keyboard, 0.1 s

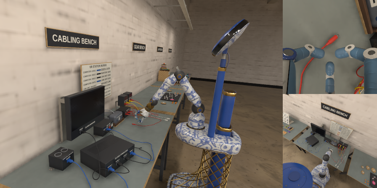R 6 653 1538, -52 84 18, -12 -28 95, 24, tips 0 -20 133, 17 10 133, -17 10 132. Base. Camera 702, 1 24 97, 100 -6 0

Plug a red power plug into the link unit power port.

> a1 f1 x1
